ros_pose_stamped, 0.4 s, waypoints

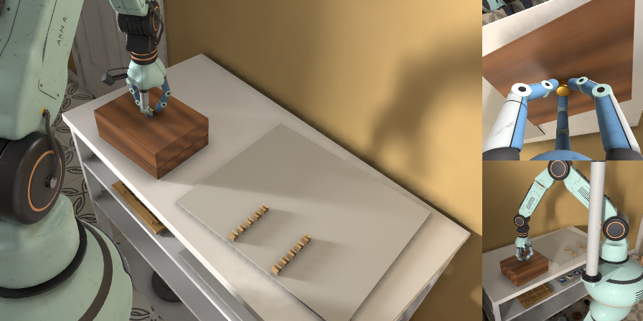R 398 294 107, 1 1 -100, 72 70 2, 16, tips 0 -16 145, 14 8 146, -14 8 146. Base. Camera -69 -485 824, 51 49 -71, 73 -68 5
pose: {position: {x: 0.3979, y: 0.2937, z: 0.1068}, orientation: {x: 0.389, y: 0.921, z: 0.008, w: 0.003}}
gripper: {position: 0.0165}
thumb: {thumb_x: 0.0000, thumb_y: -0.0160, thumb_z: 0.1453}
index: {index_x: 0.0144, index_y: 0.0085, index_z: 0.1459}
middle: {middle_x: -0.0139, middle_y: 0.0080, middle_z: 0.1459}
base: {forward: 0.0000, left: 0.0000, turn_left: 0.000}

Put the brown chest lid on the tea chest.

pose: {position: {x: 0.3979, y: 0.2936, z: 0.1030}, orientation: {x: 0.389, y: 0.921, z: 0.008, w: 0.003}}
gripper: {position: 0.0179}
thumb: {thumb_x: 0.0000, thumb_y: -0.0181, thumb_z: 0.1453}
index: {index_x: 0.0165, index_y: 0.0095, index_z: 0.1459}
middle: {middle_x: -0.0160, middle_y: 0.0090, middle_z: 0.1459}
